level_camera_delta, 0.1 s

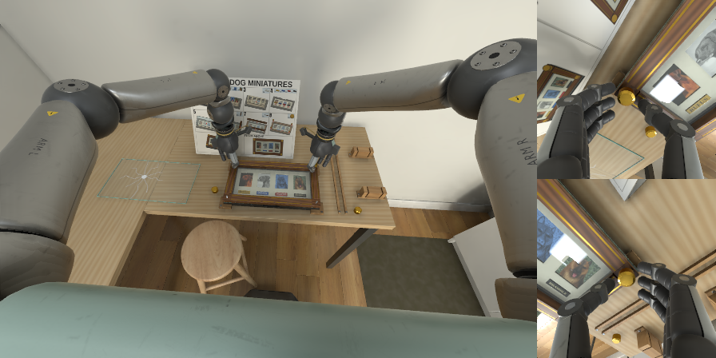R 183 600 492, 0 100 2, 64 -2 77, 33, tips 0 -26 145, 23 24 146, 0 24 147, -23 24 146. L -144 599 513, -2 100 3, 47 3 -88, 32, tips 0 26 145, 23 -24 147, 0 -24 147, -23 -24 146. Base. Head 4 54. Camera 656, 0 82 58, 100 0 0

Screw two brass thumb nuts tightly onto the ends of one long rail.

R500500500500501500495t500503500i500497500m500496500r500497500 L500500500500501500495t500497500i500503500m500504500r500503500 B500500500 E499500
